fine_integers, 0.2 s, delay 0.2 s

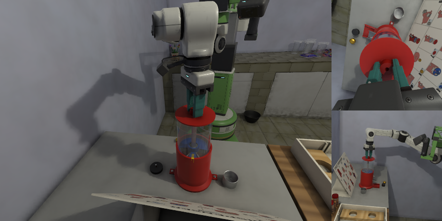R 933 102 305, 0 -1 -100, 68 73 -1, 27. Base. Camera 1300 225 536, -73 -45 -51, -48 87 -7
93287,10159,30535,11506,29224,-108,2729,0,0,0

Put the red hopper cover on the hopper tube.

93356,10174,29556,11510,29239,69,0,1,-5,1
